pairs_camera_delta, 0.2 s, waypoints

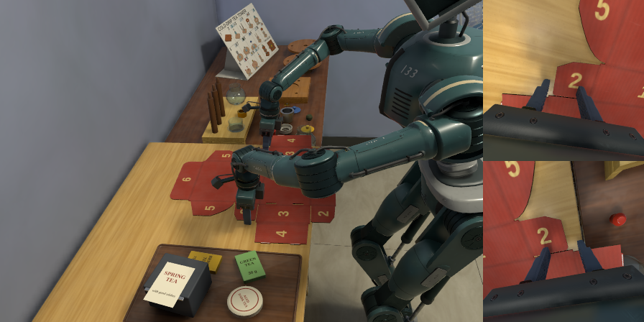R 90 -52 1563, -3 85 52, 19 -51 84, 50. L 23 152 1285, 5 75 65, 17 -65 74, 50. Base. Camera 878, -10 -81 -57

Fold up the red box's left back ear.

R: position x=+2 y=+2 z=-6 rotation rx=-0.3 ry=+0.5 rz=-0.4 grip=+1 | L: position x=-6 y=+1 z=+3 rotation rx=+0.8 ry=-0.1 rz=+0.3 grip=-1 | base forward=-1 left=+0 turn_left=+0.0
